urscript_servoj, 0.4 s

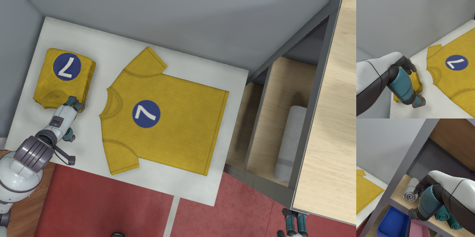R joints 29 59 37 132 61 -82 20, 577 -491 1159, 40 0 -92, 92 0 40, 54, tips 22 21 153, 30 95 155, 6 95 154. L joints 65 34 -21 116 32 -100 31, 739 233 965, 0 0 -100, -100 1 0, 90, tips 22 -2 153, 30 -112 155, 6 -113 154. Torso joints 422. Base. Camera 736 -137 2134, 8 1 -100, 21 -98 0
servoj([0.5095, 1.0210, 0.6496, 2.3070, 1.0623, -1.4320, 0.3473]) # right
rq_move(140) # right
set_thumb([0.022, 0.021, 0.153]) # right
set_index([0.030, 0.095, 0.155]) # right
set_middle([0.006, 0.095, 0.154]) # right
servoj([1.1348, 0.5871, -0.3656, 2.0191, 0.5546, -1.7460, 0.5363]) # left
rq_move(62) # left
set_thumb([0.022, -0.002, 0.153]) # left
set_index([0.030, -0.112, 0.155]) # left
set_middle([0.006, -0.113, 0.154]) # left
set_torso([0.422])
set_base([0.000, 0.000, 0.0000])

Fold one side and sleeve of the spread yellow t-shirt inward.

servoj([0.5336, 1.1093, 0.4804, 2.3562, 1.0544, -1.4852, 0.5144]) # right
set_middle([0.006, 0.096, 0.155]) # right
servoj([1.1123, 0.5721, -0.3875, 2.0125, 0.5221, -1.7182, 0.5463]) # left
rq_move(133) # left
set_thumb([0.022, -0.020, 0.153]) # left
set_index([0.030, -0.095, 0.155]) # left
set_middle([0.006, -0.095, 0.154]) # left
set_base([0.000, 0.000, -0.0002])
